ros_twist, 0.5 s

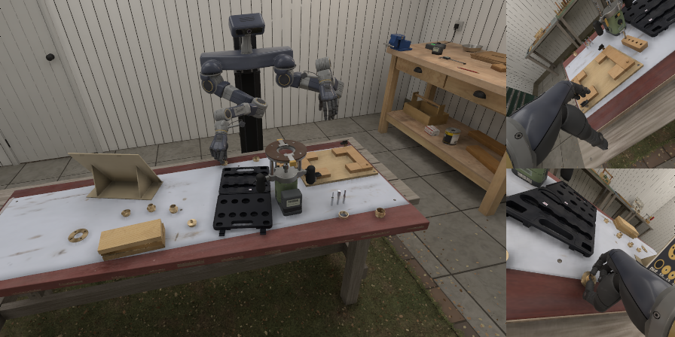R 570 -174 8, 16 -1 -99, 95 -26 15, 2, tips 18 35 106, 18 62 107, 6 44 66, -9 40 59, -21 40 53. L 438 344 164, 0 0 -100, -100 0 0, 96, tips 15 12 123, 21 -106 124, 4 -106 125, -13 -107 122, -28 -104 102. Base. Camera 1808 -95 774, -83 4 -55, 9 99 -6

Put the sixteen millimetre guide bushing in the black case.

right_twist: {linear: {x: 0.094, y: 0.037, z: 0.104}, angular: {x: 0.13, y: 0.04, z: 0.10}}
right_gripper: {position: 0.000}
right_thumb: {thumb_x: 0.000, thumb_y: 0.000, thumb_z: 0.000}
right_index: {index_x: 0.000, index_y: 0.000, index_z: 0.000}
right_middle: {middle_x: 0.000, middle_y: 0.002, middle_z: -0.006}
right_ring: {ring_x: -0.002, ring_y: 0.002, ring_z: -0.003}
right_little: {little_x: -0.001, little_y: 0.002, little_z: -0.005}
left_twist: {linear: {x: 0.000, y: 0.000, z: 0.000}, angular: {x: 0.00, y: 0.00, z: 0.00}}
left_gripper: {position: 0.096}
left_thumb: {thumb_x: 0.000, thumb_y: 0.000, thumb_z: 0.000}
left_index: {index_x: 0.000, index_y: 0.000, index_z: 0.000}
left_middle: {middle_x: 0.000, middle_y: 0.000, middle_z: 0.000}
left_ring: {ring_x: 0.000, ring_y: 0.000, ring_z: 0.000}
left_little: {little_x: 0.000, little_y: 0.000, little_z: 0.000}
cmd_vel: {linear: {x: 0.000, y: 0.000}, angular: {z: 0.000}}
